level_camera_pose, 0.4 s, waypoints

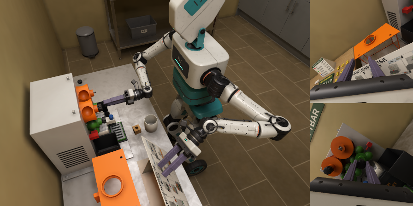R -285 935 820, -93 0 -36, -14 92 36, 33. L 36 841 376, -71 50 -50, -24 50 83, 52. Base. Camera 1190, 0 75 66, 100 0 0
R429734455407500464486592536033 L509710344429550450476550583052 B500500500

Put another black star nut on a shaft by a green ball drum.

R425733453407500464486592536023
